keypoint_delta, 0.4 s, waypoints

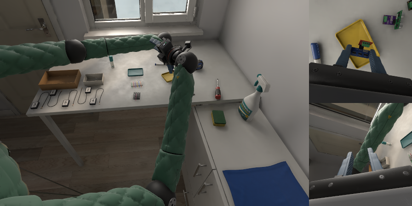R 4 389 723, -59 6 81, 43 87 25, 36. L 119 683 934, 28 96 -7, -26 1 -97, 44. Camera 746, 0 74 68, 100 -1 0

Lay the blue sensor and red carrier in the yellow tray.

R499500500501500500501500500 L500507499503499510498499491
